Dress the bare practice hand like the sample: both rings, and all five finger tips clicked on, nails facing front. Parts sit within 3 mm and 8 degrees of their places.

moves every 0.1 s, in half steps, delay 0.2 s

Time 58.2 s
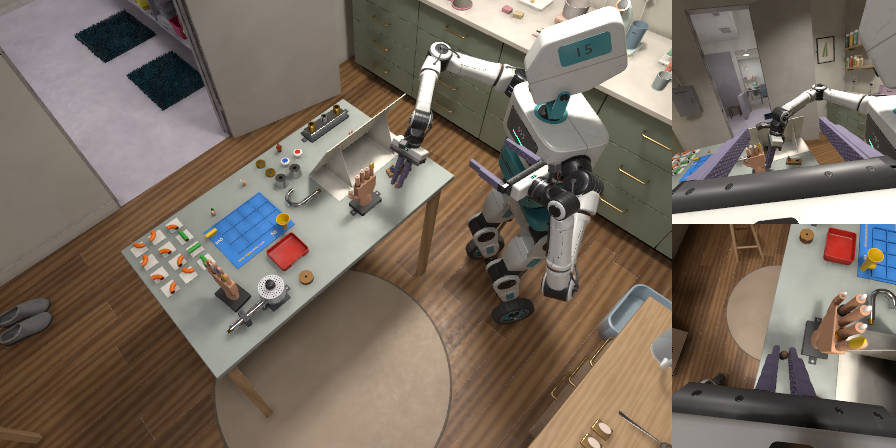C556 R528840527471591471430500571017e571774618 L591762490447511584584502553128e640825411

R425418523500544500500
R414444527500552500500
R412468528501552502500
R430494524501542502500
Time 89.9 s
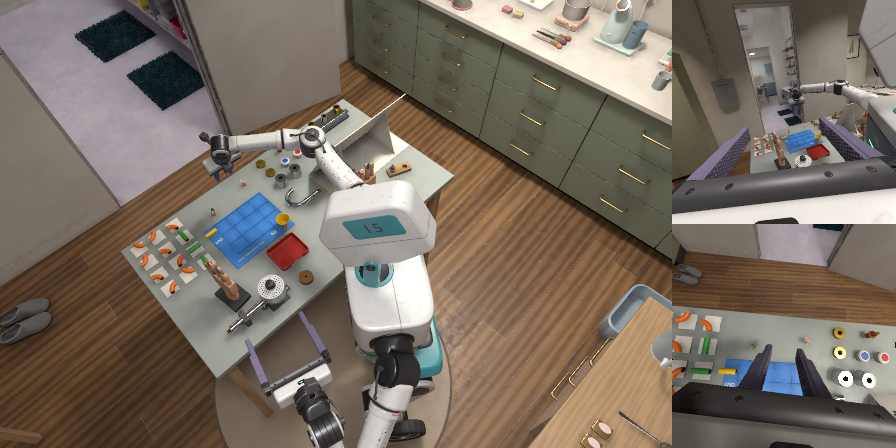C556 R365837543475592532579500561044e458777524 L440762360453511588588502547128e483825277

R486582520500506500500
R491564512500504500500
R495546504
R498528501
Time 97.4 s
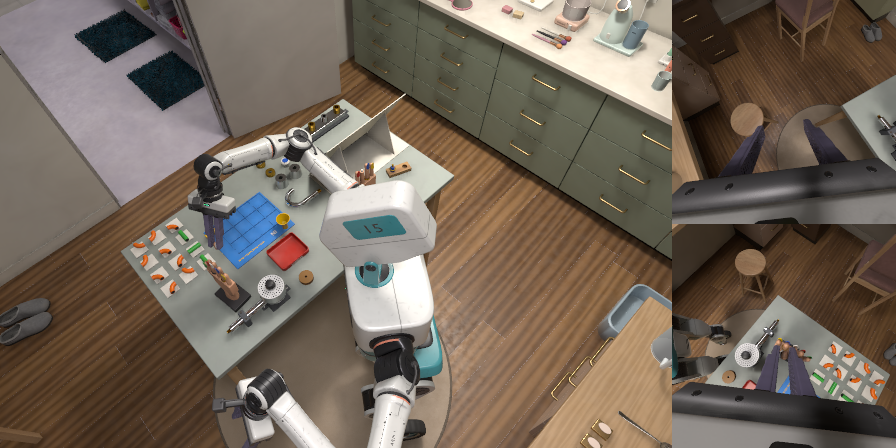C556 R383798440487591462405500533017e447764509 L417797307460591486465499594071e494765270

L502498499500500500500
hold
hold
hold
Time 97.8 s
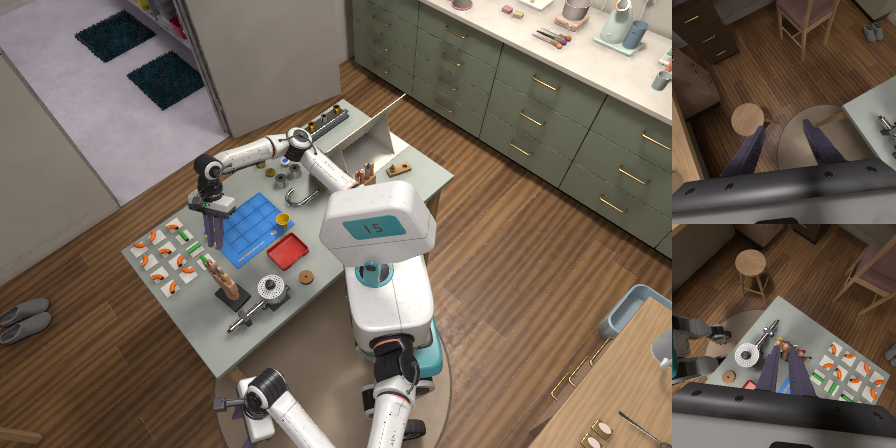C556 R383798440487591462405500533017e447764509 L417797307460590485465500594069e494765270

B500500498
B500500493
B500500486
B501500479
L499500503 B501500471
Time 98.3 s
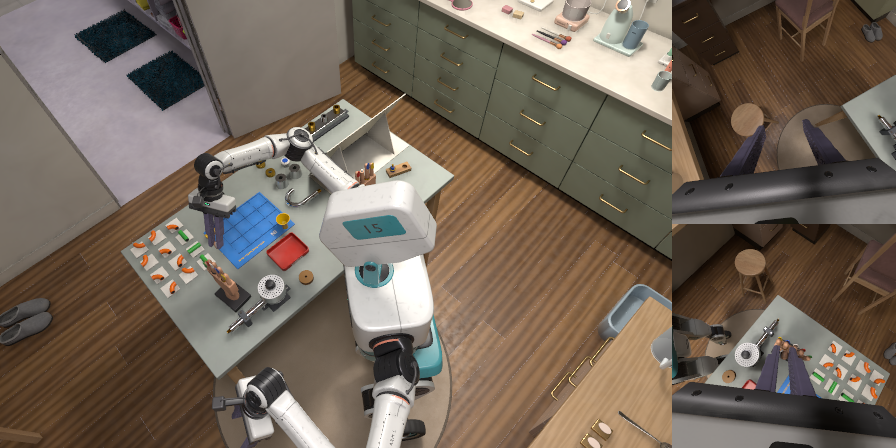C556 R383798441487591462406500534017e448764510 L416797308460590485465500594069e493765270

B501500464
R501500502 B501500457
B502500451
R501500502 L498500501 B502500445
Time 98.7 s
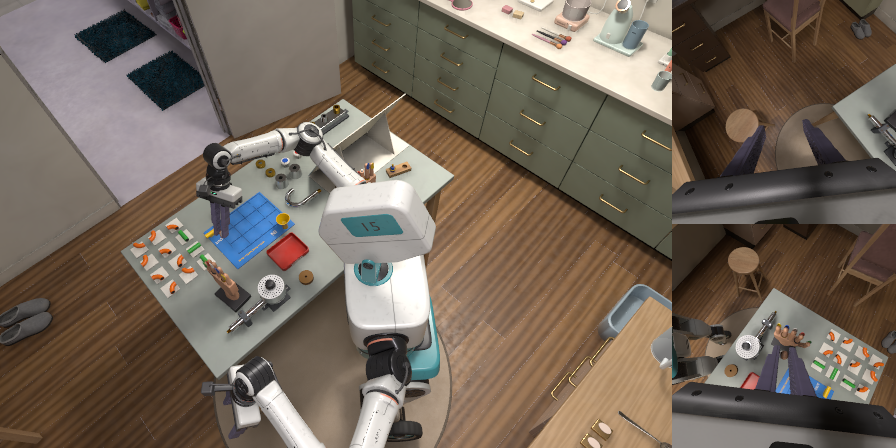C556 R387798452483591463409500541017e457764515 L408797317459591489473500596069e482765273

B502500439
R501500502 B502500434
L501500502 B502500430
B502500427
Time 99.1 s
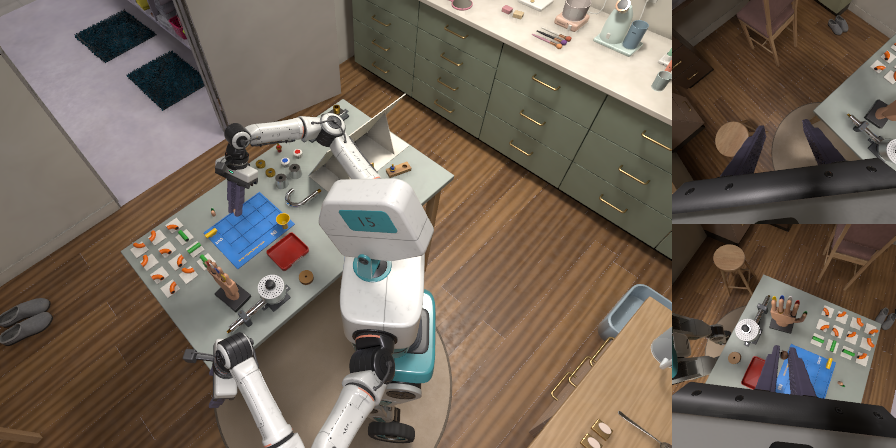C556 R396798474478591466417500556017e476764524 L395797337458591495489500599069e460765281

B502500423
B503499420
L500500500500502500500 B503499418
B503500417
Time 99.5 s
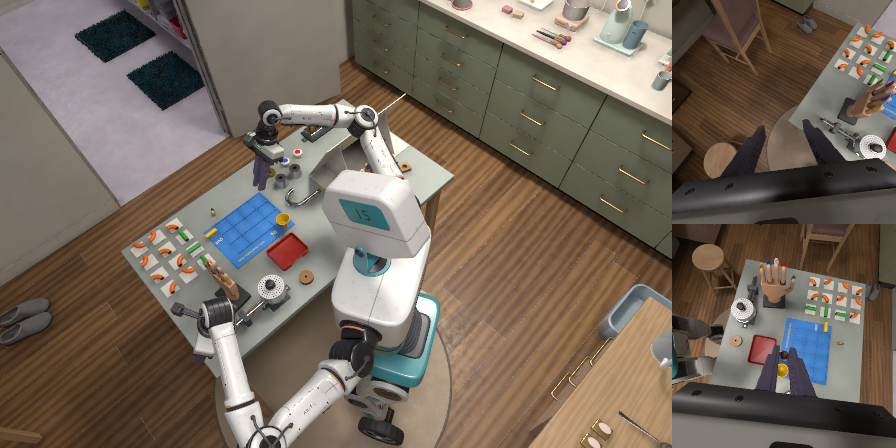C556 R414798499471591472431500573017e503764531 L383797366458591505512500599069e434764297

B502500416
B502500416
B502500417
B503500419
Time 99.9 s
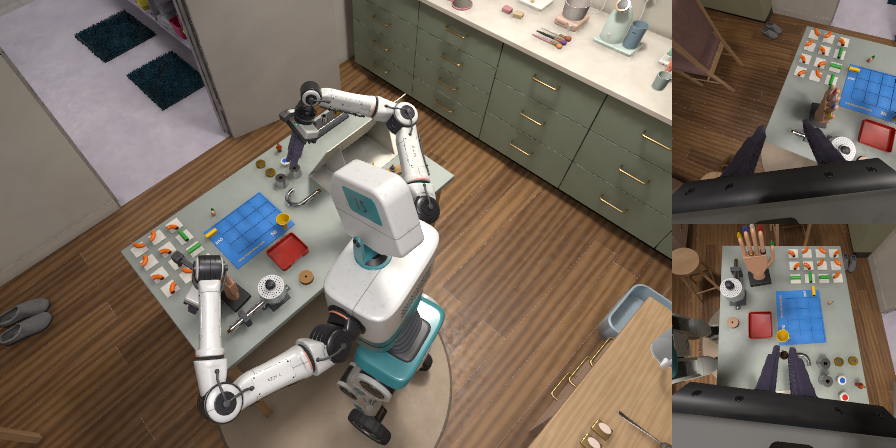C556 R441798522465591480452500587017e534764531 L377798401461591515537500593069e409765322

B503500421
R500500500501500497500 B502500423
B502500426
B502500431
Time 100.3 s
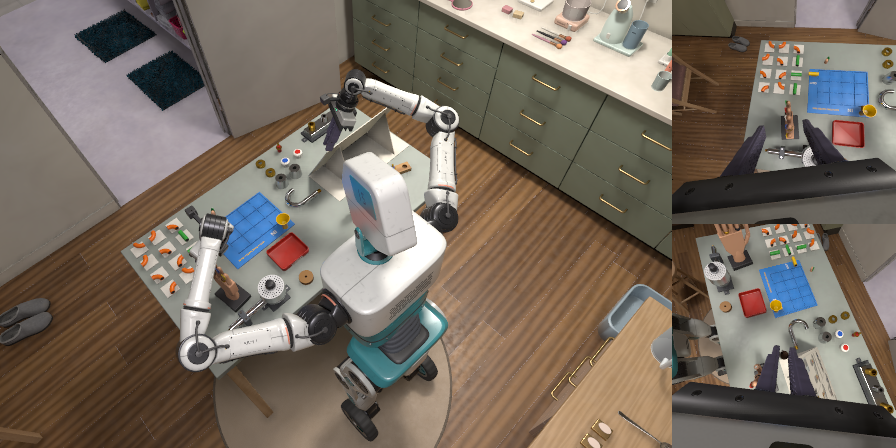C556 R472798538461591489475500597017e565764523 L380797436466591524559500581069e392765351

B502500435
B502499440
B502499446
B502500452
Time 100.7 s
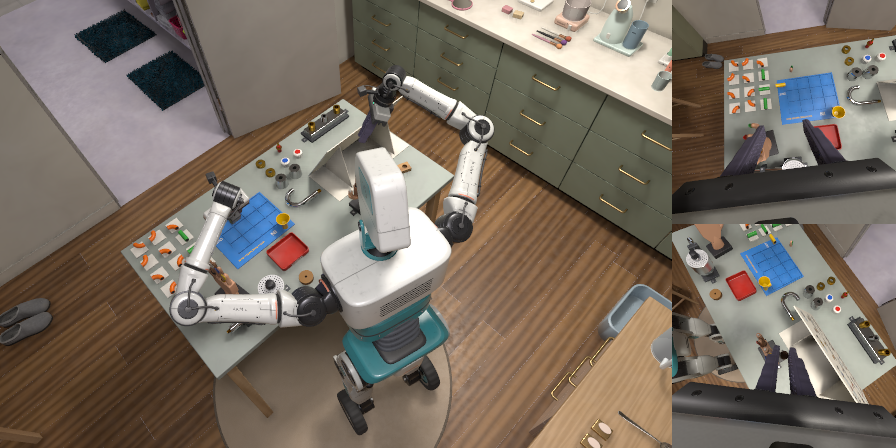C556 R501798545460592498496500600017e588764510 L390797465472591531574500567069e383765379

R497500499 L499500498 B501500458
B501500465
B501500472
B501500479
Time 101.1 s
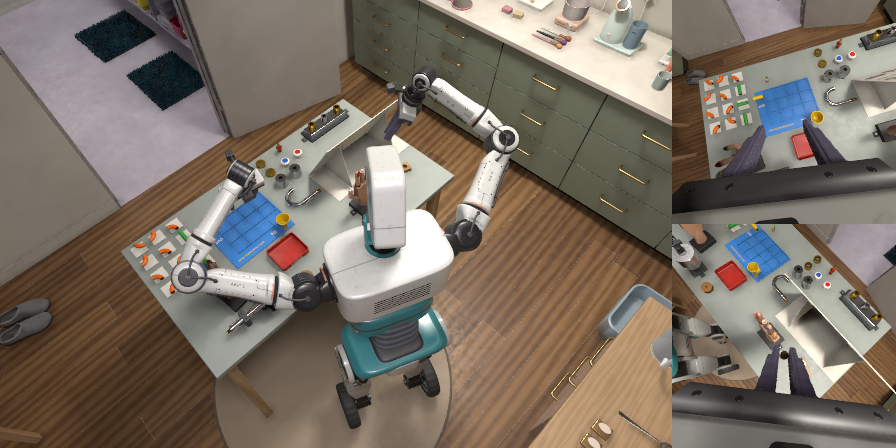C556 R522798546460592504511500599017e603764499 L400798484477591535584500555069e381765400

R498500501 L497500499500498500500 B500500486
hold
R497500499
hold
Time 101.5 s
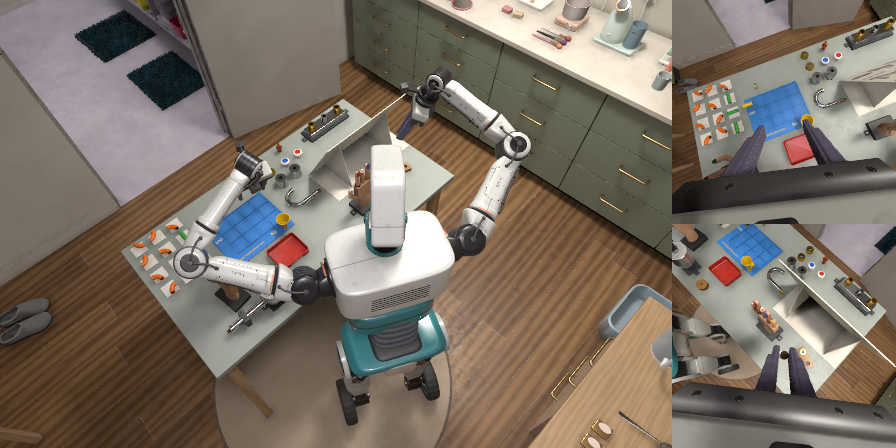C556 R531798546461592507518500598017e609764493 L406797491479591537587500550069e381765409

L500500500
hold
hold
hold
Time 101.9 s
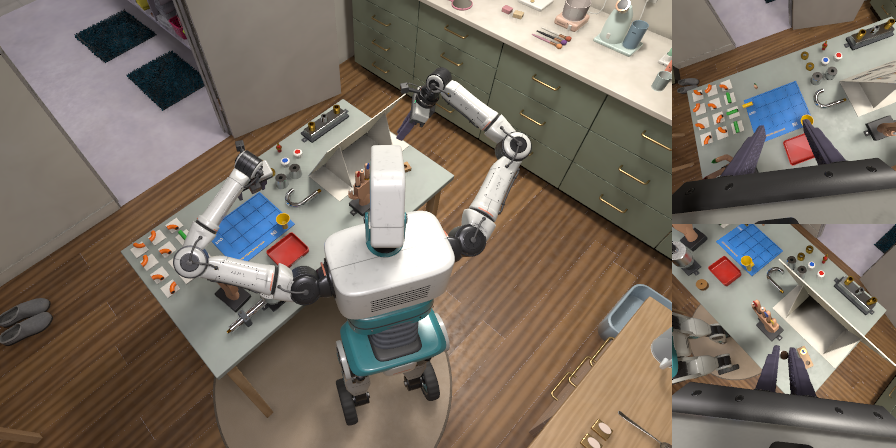C556 R531798545461592507518500598017e609764493 L406797491479591537587500550069e380765409

R490496497500492500500
R478494491500480500500
R455496482500460500500
R438500476500442500500
R426510472500430500500
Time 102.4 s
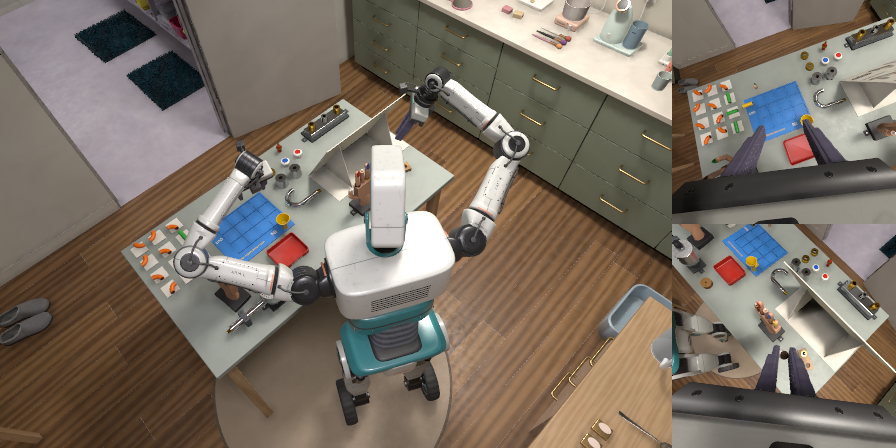C556 R529797544461592504511500599017e607763494 L406797491479591537587500550069e380765409

R423518469500424500500
R422530467501424502500
R423538469501424502500
R432554472500432500500
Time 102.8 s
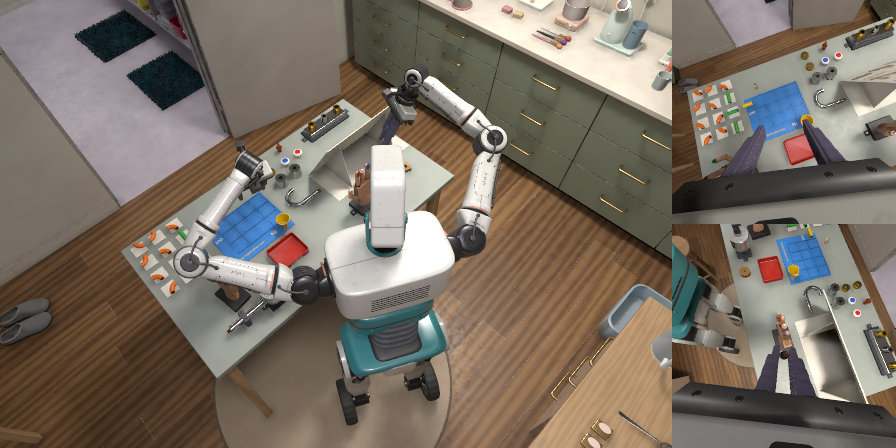C556 R514799538464592485462500592017e591764502 L406797491479591537587500550069e381765409

R442566476500442500500
R463568486501462502500e455526510
R483560494501480502500
R495542498
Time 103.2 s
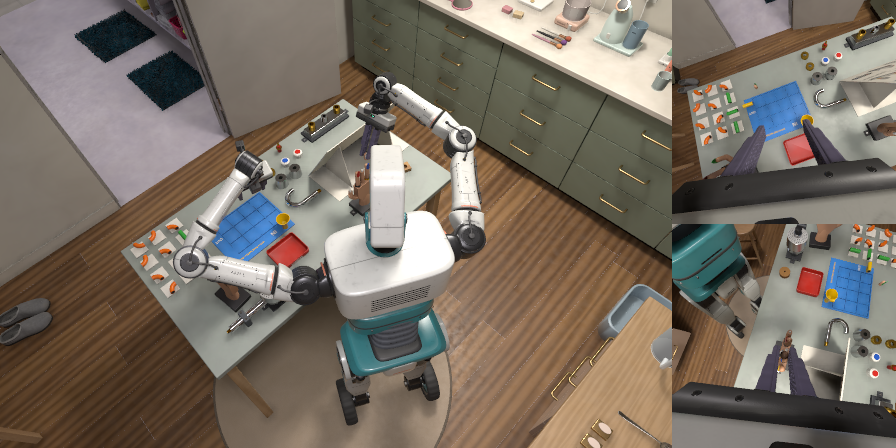C556 R499810532476592468421501562017e571770507 L406797491479591537587500550069e381765409

R500524500500498500500
hold
R500502500
hold
